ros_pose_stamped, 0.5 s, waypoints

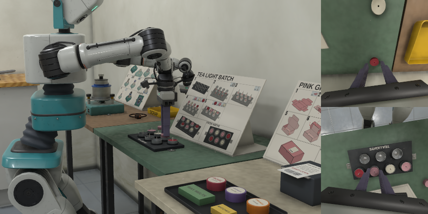R 444 -13 846, 0 0 -100, 0 100 0, 33. L 679 385 832, 28 13 -95, -42 91 0, 46. Base. Camera 146 -1644 1242, 17 97 -18, 99 -17 -1
right_pose: {position: {x: 0.4439, y: -0.0129, z: 0.8462}, orientation: {x: 0.001, y: -1.000, z: 0.000, w: 0.001}}
right_gripper: {position: 0.0327}
left_pose: {position: {x: 0.6790, y: 0.3847, z: 0.8320}, orientation: {x: -0.213, y: 0.964, z: 0.034, w: 0.154}}
left_gripper: {position: 0.0461}
base: {forward: 0.0000, left: 0.0000, turn_left: 0.000}

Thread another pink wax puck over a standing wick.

right_pose: {position: {x: 0.4440, y: -0.0128, z: 0.8397}, orientation: {x: 0.001, y: -1.000, z: -0.001, w: 0.001}}
right_gripper: {position: 0.0457}
left_pose: {position: {x: 0.6788, y: 0.3848, z: 0.8233}, orientation: {x: -0.213, y: 0.964, z: 0.034, w: 0.154}}
left_gripper: {position: 0.0301}
